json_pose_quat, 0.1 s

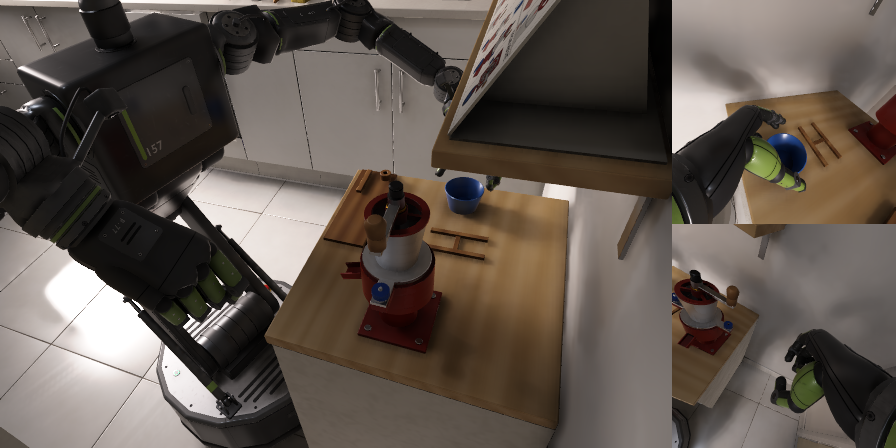R 497 -232 323, -5 17 -98, 96 28 0, 14, tips 18 26 107, 17 68 108, 6 43 74, -10 40 66, -21 39 60. L 503 379 75, 9 -75 -65, -99 -12 0, 94, tips 15 8 124, 24 -101 126, 6 -101 125, -10 -41 66, -21 -39 60. Base. Camera 817 -362 686, -51 53 -68, 78 61 -10
{"right": {"position": [0.497, -0.232, 0.323], "rotation": [0.070, -0.597, -0.797, -0.052], "gripper": 0.014, "thumb": [0.018, 0.026, 0.107], "index": [0.017, 0.068, 0.108], "middle": [0.006, 0.043, 0.074], "ring": [-0.010, 0.040, 0.066], "little": [-0.021, 0.039, 0.060]}, "left": {"position": [0.503, 0.379, 0.075], "rotation": [0.278, 0.680, -0.602, 0.312], "gripper": 0.094, "thumb": [0.015, 0.008, 0.124], "index": [0.024, -0.101, 0.126], "middle": [0.006, -0.101, 0.125], "ring": [-0.010, -0.041, 0.066], "little": [-0.021, -0.039, 0.060]}, "base": [0.000, 0.000, 0.000]}

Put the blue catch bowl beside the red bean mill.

{"right": {"rotation": [0.070, -0.597, -0.797, -0.053], "gripper": 0.015, "index": [0.017, 0.069, 0.108], "middle": [0.006, 0.044, 0.073], "little": [-0.021, 0.039, 0.059]}, "left": {"position": [0.505, 0.378, 0.069], "rotation": [0.278, 0.680, -0.602, 0.313], "thumb": [0.015, 0.007, 0.125], "ring": [-0.010, -0.041, 0.065]}}
